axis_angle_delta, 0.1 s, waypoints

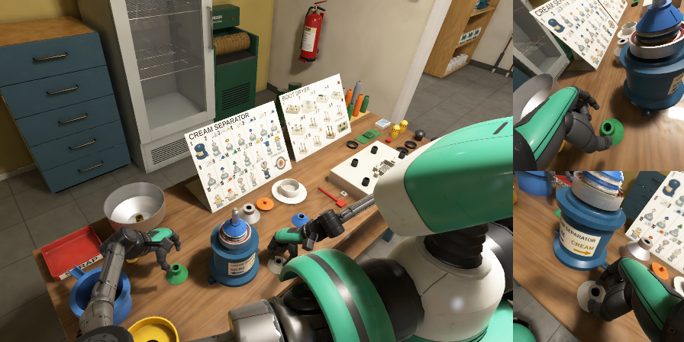R 407 84 756, -15 22 -96, 82 57 0, 17, tips 15 24 124, 15 69 125, 6 44 67, -9 41 60, -21 40 54. L 478 391 817, -13 -22 -97, -86 50 0, 37, tips 15 -11 125, 15 -82 125, 6 -43 74, -10 -40 66, -21 -39 59. Camera -80 401 1586, 70 -31 -64, -36 -93 6

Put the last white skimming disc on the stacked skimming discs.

right position: 0.0 -0.1 0.1; rotation: 0.08 0.50 0.86 0.2; gripper: 0.2; thumb: 0.0 0.3 0.0; index: 0.0 -0.3 0.0; middle: 0.0 0.1 -0.1; ring: -0.1 0.0 -0.1; little: 0.0 0.0 0.0
left position: 0.0 0.0 0.0; rotation: -0.20 0.42 0.88 0.6; gripper: 3.5; thumb: 0.0 -0.1 0.0; index: 0.0 0.0 0.0; middle: 0.0 0.0 0.0; ring: 0.0 0.0 0.0; little: -0.1 0.0 0.0
